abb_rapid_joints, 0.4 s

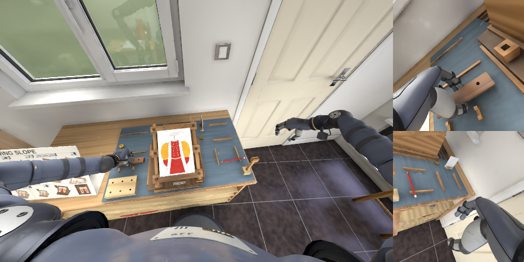R joints 53 58 -61 62 109 -59 -66, 582 -416 987, 0 0 -100, 59 81 0, 49, tips 15 15 124, 23 79 126, 6 79 125, -10 40 67, -21 39 60. L joints 44 71 -100 94 -2 -31 107, 425 445 822, 1 0 -100, -97 -25 -1, 31, tips 15 -23 125, 24 -69 126, 6 -69 126, -10 -40 66, -21 -39 59. Torso joints 853. Base. Head 6 52. Camera 125 8 1557, 61 6 -79, 11 -99 0
T_ROB_R: MoveAbsJ [53.5,58.0,-61.3,62.3,109.2,-58.9,-65.6], vmax, fine, tool0;
T_ROB_R: g_MoveTo 49.1;
T_ROB_R: Set_thumb [14.6,14.7,124.3];
T_ROB_R: Set_index [23.4,78.8,125.5];
T_ROB_R: Set_middle [6.1,79.0,125.3];
T_ROB_R: Set_ring [-10.0,40.2,66.6];
T_ROB_R: Set_little [-20.9,39.4,60.0];
T_ROB_L: MoveAbsJ [44.1,71.3,-99.7,93.6,-2.5,-30.7,106.8], vmax, fine, tool0;
T_ROB_L: g_MoveTo 31.5;
T_ROB_L: Set_thumb [15.4,-22.7,124.9];
T_ROB_L: Set_index [23.8,-69.0,125.9];
T_ROB_L: Set_middle [6.4,-69.4,126.1];
T_ROB_L: Set_ring [-9.9,-40.3,65.9];
T_ROB_L: Set_little [-21.3,-38.9,59.5];
Set_torso [853.2];
Set_base [0.0,0.0,0.0];
Set_head [6.0,52.1];

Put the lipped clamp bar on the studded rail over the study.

T_ROB_R: g_MoveTo 49.4;
T_ROB_R: Set_thumb [14.5,14.9,124.3];
T_ROB_R: Set_index [23.4,79.0,125.6];
T_ROB_R: Set_middle [6.0,79.4,125.3];
T_ROB_R: Set_little [-20.6,39.4,60.1];
T_ROB_L: MoveAbsJ [43.8,71.2,-99.6,93.5,-2.7,-30.8,107.0], vmax, fine, tool0;
T_ROB_L: g_MoveTo 13.3;
T_ROB_L: Set_thumb [17.3,-48.8,116.6];
T_ROB_L: Set_index [21.8,-55.1,122.1];
T_ROB_L: Set_middle [5.5,-54.8,120.2];
T_ROB_L: Set_ring [-9.9,-40.3,62.1];
T_ROB_L: Set_little [-20.4,-39.8,55.4];
Set_base [0.0,0.1,0.0];
